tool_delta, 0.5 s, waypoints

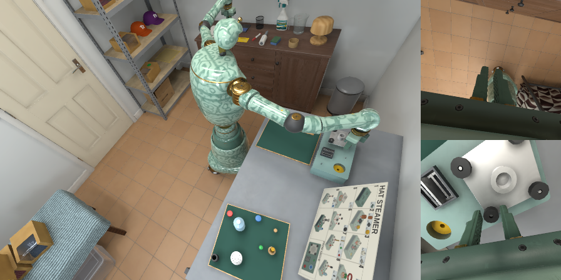R 528 963 537, 0 100 1, 73 0 69, 31. L -1 839 1731, -1 100 0, 85 1 -53, 11. Base. Camera 1072, -16 81 56, 98 19 0

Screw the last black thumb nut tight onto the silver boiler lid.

R500499499500500500490 L500500500 B500500500
